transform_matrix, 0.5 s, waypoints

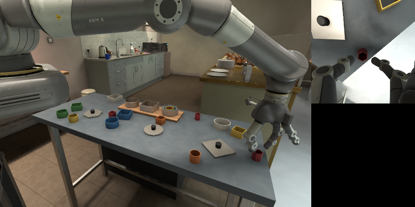R 679 -424 914, 0 0 -100, 91 -41 0, 43, tips 0 -34 176, 30 125 157, 0 32 178, -30 125 157. Base. Camera 77 -549 1271, 59 71 -38, 77 -64 0
matrix: 0.413 0.911 -0.003 0.679 0.911 -0.413 -0.002 -0.424 -0.003 -0.002 -1.000 0.914; gripper: 0.043; thumb: 0.000 -0.034 0.176; index: 0.030 0.125 0.157; middle: 0.000 0.032 0.178; ring: -0.030 0.125 0.157
base: 0.000 0.000 0.000

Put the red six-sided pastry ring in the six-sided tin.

matrix: 0.413 0.911 -0.003 0.679 0.911 -0.413 -0.001 -0.424 -0.003 -0.002 -1.000 0.892; gripper: 0.035; thumb: 0.000 -0.031 0.176; middle: 0.000 0.028 0.177; ring: -0.030 0.123 0.157
